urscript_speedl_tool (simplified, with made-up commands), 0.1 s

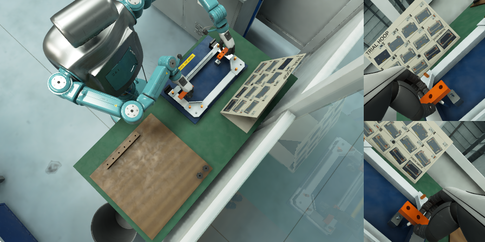R 23 1091 422, 0 100 -1, 74 0 -68, 20, tips 16 30 124, 22 65 125, 5 65 125. L 244 1093 664, 0 100 0, -74 0 67, 20, tips 16 -30 124, 21 -65 125, 5 -65 125. Base. Camera 1201, 0 97 23, 100 0 0

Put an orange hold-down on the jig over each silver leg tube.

right: speedl(in_tool([0.000, 0.000, 0.000, 0.00, 0.00, 0.00]), a=5)
right: rq_move(240)
right: set_thumb([0.000, 0.000, 0.000])
right: set_index([0.000, 0.000, 0.000])
right: set_middle([0.000, 0.000, 0.000])
left: speedl(in_tool([0.000, 0.000, 0.000, 0.00, 0.00, 0.00]), a=5)
left: rq_move(240)
left: set_thumb([0.000, 0.000, 0.000])
left: set_index([0.000, 0.000, 0.000])
left: set_middle([0.000, 0.000, 0.000])
set_base([0.004, -0.010, -0.02])
